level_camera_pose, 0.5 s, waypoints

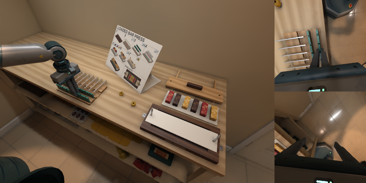R 578 437 139, 0 100 0, 22 0 -98, 128. L -351 519 494, 0 100 0, -46 0 -89, 7. Base. Camera 563, 0 72 70, 100 0 0
R645609285500600500522500402128 L412630374500600500454500411007 B500500500

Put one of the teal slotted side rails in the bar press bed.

L431610368499600500455500411000
